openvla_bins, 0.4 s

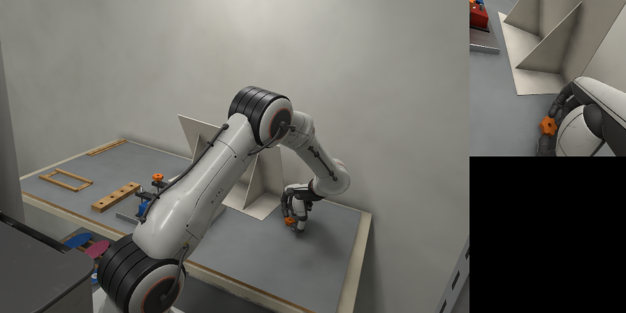R 187 229 1222, -12 90 42, -25 -44 86, 25, tips 23 34 155, 24 99 157, 9 62 105, -14 57 94, -31 55 84. Base. Camera 683, 11 -91 -39

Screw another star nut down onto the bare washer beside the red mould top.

129 128 128 128 128 128 34 129 134 127 128 124 127 128 128 127 128 128 128 129 128 127 128 128 128
